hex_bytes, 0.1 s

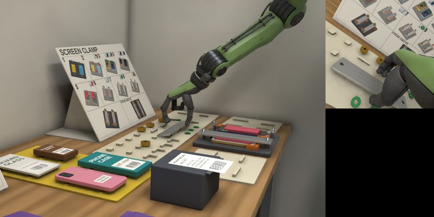R 59 307 1303, -2 100 1, -92 -2 38, 53, tips 15 13 124, 24 81 125, 6 81 125, -10 41 66. Base. Camera 345, 1 20 98, 100 -4 0

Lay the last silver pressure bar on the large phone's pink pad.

7FF7FF8388088097FF71E800800800800800800800800800800800800800800800
